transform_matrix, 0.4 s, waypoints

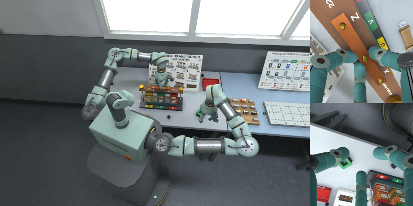R 333 -359 249, 1 0 -100, -15 99 0, 42, tips 0 -29 146, 25 14 146, -25 14 146. L 495 1 192, -10 -4 -99, -94 -32 10, 16, tips 0 20 147, 10 -9 144, -10 -9 144. Base. Camera -287 -358 1175, 52 28 -81, 43 -90 -3
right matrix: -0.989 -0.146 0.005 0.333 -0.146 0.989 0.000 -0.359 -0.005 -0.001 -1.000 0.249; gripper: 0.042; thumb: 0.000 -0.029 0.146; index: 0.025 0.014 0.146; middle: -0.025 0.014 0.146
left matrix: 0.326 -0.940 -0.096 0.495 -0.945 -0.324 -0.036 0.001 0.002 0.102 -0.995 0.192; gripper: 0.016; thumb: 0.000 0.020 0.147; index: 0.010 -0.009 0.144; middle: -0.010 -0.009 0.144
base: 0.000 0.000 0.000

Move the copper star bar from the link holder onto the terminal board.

right matrix: -0.989 -0.146 0.006 0.333 -0.146 0.989 0.000 -0.359 -0.006 -0.001 -1.000 0.249; thumb: 0.000 -0.030 0.146
left matrix: 0.326 -0.940 -0.095 0.494 -0.945 -0.324 -0.036 0.001 0.003 0.102 -0.995 0.187; gripper: 0.028; thumb: 0.000 0.025 0.146; index: 0.021 -0.012 0.146; middle: -0.021 -0.012 0.146
